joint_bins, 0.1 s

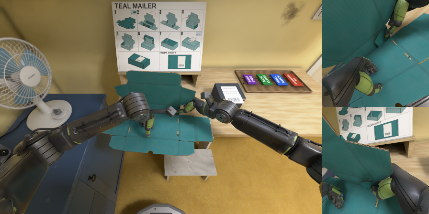R joints 45 45 -64 98 56 -26 68, 533 -71 902, 1 78 -62, 100 -1 0, 1, tips 15 36 122, 23 52 124, 6 51 124, -10 43 56, -22 42 51. L joints 51 25 -65 110 37 -96 64, 431 49 883, -23 1 -97, -97 8 23, 38, tips 15 -20 124, 21 -73 125, 5 -74 125, -13 -74 122, -28 -76 109. Torso joints 444. Base. Head 0 49. Camera 99 -1 1410, 66 0 -75, 0 -100 0

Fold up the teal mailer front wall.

125 129 131 131 121 127 133 0 129 124 129 128 130 129 130 131 129 128 127 128 128 128 128 128 129 128 130 128 128 127 233 128 137 128 128 116 124 128 118 128 128 118 128 128 120 125 128 128 128 128 128 128
